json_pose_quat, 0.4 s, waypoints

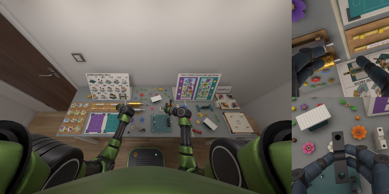R 489 -189 162, 58 -5 -81, -5 -100 2, 13, tips 0 -16 144, 12 14 146, -12 14 146. L 501 208 107, 40 7 -91, 32 92 22, 51, tips 0 35 145, 12 -33 146, -12 -33 146. Base. Head 0 57. Camera 103 0 938, 54 0 -84, 0 -100 0
{"right": {"position": [0.489, -0.189, 0.162], "rotation": [0.017, 0.951, -0.020, 0.307], "gripper": 0.013, "thumb": [0.000, -0.016, 0.144], "index": [0.012, 0.014, 0.146], "middle": [-0.012, 0.014, 0.146]}, "left": {"position": [0.501, 0.208, 0.107], "rotation": [0.194, 0.184, 0.961, 0.075], "gripper": 0.051, "thumb": [0.000, 0.035, 0.145], "index": [0.012, -0.033, 0.146], "middle": [-0.012, -0.033, 0.146]}, "base": [0.000, 0.000, 0.000], "head": [0.000, 1.000]}

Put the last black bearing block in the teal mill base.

{"right": {"position": [0.402, -0.087, 0.164], "rotation": [0.010, 0.950, -0.014, 0.311], "gripper": 0.001, "thumb": [0.000, -0.003, 0.139], "index": [0.012, 0.003, 0.142], "middle": [-0.012, 0.004, 0.142]}, "left": {"position": [0.521, 0.156, 0.088], "rotation": [0.129, 0.526, 0.835, 0.096], "thumb": [0.000, 0.035, 0.146], "index": [0.012, -0.034, 0.146], "middle": [-0.012, -0.034, 0.146]}}
